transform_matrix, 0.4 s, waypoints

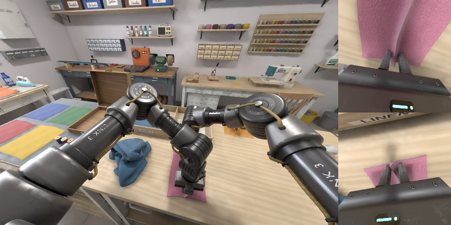R 561 8 876, 0 0 -100, 8 -100 0, 21. L 363 -8 876, 0 0 -100, 8 -100 0, 22. Base. Camera 135 20 1450, 80 19 -57, 23 -97 0
right matrix: 0.997 0.078 0.001 0.561 0.078 -0.997 0.000 0.008 0.001 0.000 -1.000 0.876; gripper: 0.021
left matrix: 0.997 0.076 0.002 0.363 0.076 -0.997 0.002 -0.008 0.002 -0.002 -1.000 0.876; gripper: 0.022
base: 0.000 0.000 0.000

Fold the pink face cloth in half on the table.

right matrix: 0.997 0.075 0.003 0.562 0.075 -0.997 -0.003 0.007 0.002 0.003 -1.000 0.875; gripper: 0.016
left matrix: 0.997 0.073 -0.001 0.363 0.073 -0.997 0.003 -0.007 -0.001 -0.003 -1.000 0.874; gripper: 0.018
